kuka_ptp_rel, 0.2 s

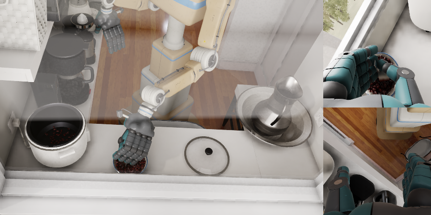R joints -9 -4 124 -5 -115 -95, 305 -241 42, 0 0 -100, 0 100 0, 156, tips 0 -96 181, 43 93 184, 14 93 184, -14 93 184, -43 93 184. L joints 25 21 67 -1 -43 77, 743 444 98, 76 27 -59, -12 -84 -53, 0, tips 0 11 177, 43 -8 183, 14 -8 183, -14 -8 183, -43 -8 183. Torso joints 734. Camera 1168 919 1166, -51 -40 -76, -72 69 12

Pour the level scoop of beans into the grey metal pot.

R: PTP_REL {A1 -0.05, A2 0.02, A3 0.05, A4 0.03, A5 0.01, A6 0.00}
L: PTP_REL {A1 -0.56, A2 -1.97, A3 0.91, A4 -8.04, A5 0.22, A6 1.30}
